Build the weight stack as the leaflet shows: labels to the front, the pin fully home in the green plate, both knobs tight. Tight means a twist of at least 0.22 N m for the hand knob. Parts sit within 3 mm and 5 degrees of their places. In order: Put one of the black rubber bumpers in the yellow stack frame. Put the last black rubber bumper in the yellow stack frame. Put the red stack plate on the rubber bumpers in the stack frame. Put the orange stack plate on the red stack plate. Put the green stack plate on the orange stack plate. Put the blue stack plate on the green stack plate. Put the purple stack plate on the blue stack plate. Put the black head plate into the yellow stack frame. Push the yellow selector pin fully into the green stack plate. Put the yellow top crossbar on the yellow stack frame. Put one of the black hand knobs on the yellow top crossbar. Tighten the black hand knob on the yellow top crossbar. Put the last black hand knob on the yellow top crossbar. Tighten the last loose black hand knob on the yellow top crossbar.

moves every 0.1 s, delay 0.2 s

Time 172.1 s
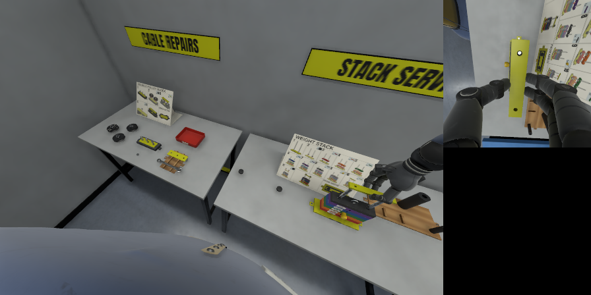C549 R659648320500600500542500591024t500477676i515523678m485523678e692532223

R497499499
R497502500499500500500
R498503500
R498503500
R498503499
R498503499
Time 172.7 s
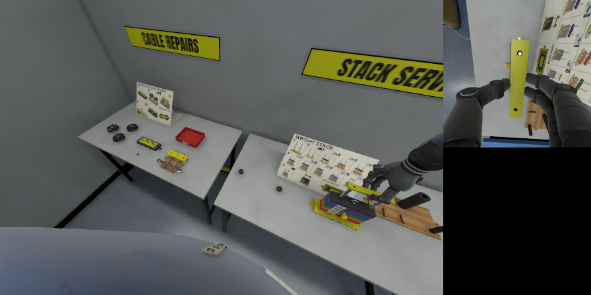C549 R659650320500600499542501591024t500477676i515523678m485523678e692532224

R498503499
R498503499
R498503499
R498502500
hold
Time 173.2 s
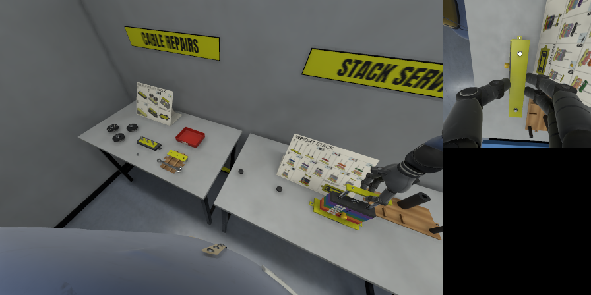C549 R659653320500600499542501591024t500477676i515524678m485523678e692534224

R498497499
hold
hold
hold
hold
